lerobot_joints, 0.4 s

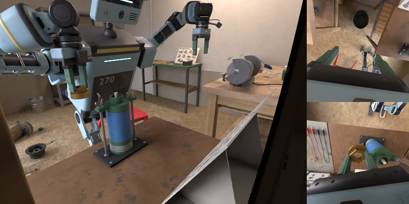R joints 133 68 -78 121 -70 109 -143, 386 -326 285, 1 0 -100, -34 94 0, 40. L joints -1 132 42 99 128 -91 34, 455 334 349, 0 0 -100, 0 -100 0, 110. Torso joints 416. Base. Camera 935 -555 422, -65 68 -34, 73 68 -2
{"right_j1.pos": 132.6, "right_j2.pos": 68.0, "right_j3.pos": -78.2, "right_j4.pos": 120.6, "right_j5.pos": -70.0, "right_j6.pos": 109.4, "right_j7.pos": -142.9, "right_grip.pos": 36, "left_j1.pos": -0.9, "left_j2.pos": 132.1, "left_j3.pos": 42.3, "left_j4.pos": 98.6, "left_j5.pos": 127.5, "left_j6.pos": -91.5, "left_j7.pos": 33.9, "left_grip.pos": 100, "t1.pos": 416.0, "forward.pos": 0.0, "left.pos": 0.0, "turn_left.pos": 0.0}

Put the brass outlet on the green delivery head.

{"right_j1.pos": 132.8, "right_j2.pos": 51.1, "right_j3.pos": -78.4, "right_j4.pos": 114.6, "right_j5.pos": -69.4, "right_j6.pos": 107.2, "right_j7.pos": -154.5, "right_grip.pos": 26, "left_j1.pos": -0.6, "left_j2.pos": 132.1, "left_j3.pos": 42.4, "left_j4.pos": 98.6, "left_j5.pos": 127.6, "left_j6.pos": -91.6, "left_j7.pos": 33.9, "left_grip.pos": 100, "t1.pos": 414.9, "forward.pos": 0.1, "left.pos": -0.1, "turn_left.pos": 0.0}
